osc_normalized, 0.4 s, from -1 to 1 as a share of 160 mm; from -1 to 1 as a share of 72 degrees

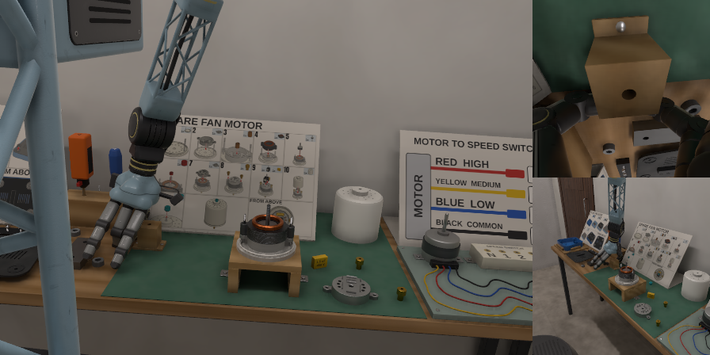R 648 97 786, -8 21 -97, -100 4 9, 25, tips 0 -26 157, 30 125 157, 0 23 160, -30 124 157. Base. Camera -286 -278 1285, 95 6 -32, 9 -99 6

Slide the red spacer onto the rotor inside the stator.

[0.000, 0.000, 0.000, 0.000, 0.000, 0.000, 0.80, 0.000, 0.037, -0.009, 0.000, 0.000, 0.000, 0.000, -0.033, -0.001, 0.000, 0.000, 0.000, 0.000, 0.000, 0.000]
